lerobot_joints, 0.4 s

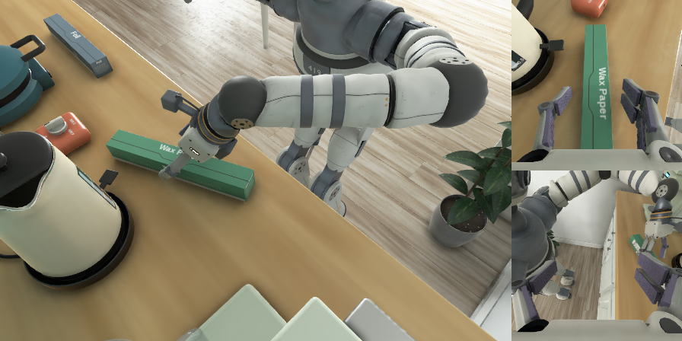R joints 146 62 104 111 -30 -76 147, 284 -100 1133, -2 79 -61, 99 11 11, 120. L joints -39 145 -111 85 130 52 -25, 533 52 964, 26 -59 -76, -91 -42 1, 82. Torso joints 386. Camera 675 460 1449, -36 -47 -81, -74 68 -6
{"right_j1.pos": 146.4, "right_j2.pos": 61.6, "right_j3.pos": 103.7, "right_j4.pos": 110.7, "right_j5.pos": -30.1, "right_j6.pos": -75.8, "right_j7.pos": 147.3, "right_grip.pos": 100, "left_j1.pos": -39.2, "left_j2.pos": 145.5, "left_j3.pos": -110.8, "left_j4.pos": 85.2, "left_j5.pos": 130.3, "left_j6.pos": 51.8, "left_j7.pos": -24.9, "left_grip.pos": 69, "t1.pos": 385.8}

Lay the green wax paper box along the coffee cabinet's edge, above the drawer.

{"right_j1.pos": 146.4, "right_j2.pos": 61.6, "right_j3.pos": 103.7, "right_j4.pos": 110.7, "right_j5.pos": -30.0, "right_j6.pos": -75.8, "right_j7.pos": 147.3, "right_grip.pos": 100, "left_j1.pos": -41.6, "left_j2.pos": 146.4, "left_j3.pos": -111.3, "left_j4.pos": 85.9, "left_j5.pos": 128.6, "left_j6.pos": 48.7, "left_j7.pos": -24.5, "left_grip.pos": 35, "t1.pos": 385.9}
